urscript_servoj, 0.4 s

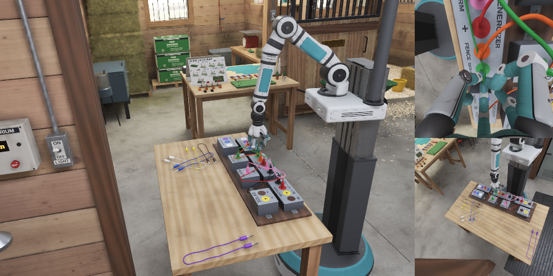R joints -1 42 126 0 11 46, 445 6 92, 0 0 -100, 71 -71 0, 1, tips 0 -11 147, 26 -8 108, 5 5 145, -4 6 145, -26 -8 108. Torso joints 882. Base. Camera 730 1541 891, -1 -91 -42, -100 3 -5
servoj([-0.0133, 0.7364, 2.2068, -0.0026, 0.1945, 0.8012])
rq_move(253)
set_thumb([0.000, -0.011, 0.147])
set_index([0.026, -0.008, 0.108])
set_middle([0.005, 0.005, 0.145])
set_ring([-0.004, 0.006, 0.145])
set_little([-0.026, -0.008, 0.108])
set_torso([0.882])
set_base([0.000, 0.000, 0.0000])

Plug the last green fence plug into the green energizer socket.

servoj([-0.0126, 0.7903, 2.1864, -0.0022, 0.1625, 0.8003])
rq_move(255)
set_thumb([0.000, -0.009, 0.146])
set_middle([0.003, 0.004, 0.144])
set_ring([-0.002, 0.001, 0.143])
set_torso([0.881])
set_base([0.000, 0.000, -0.0001])
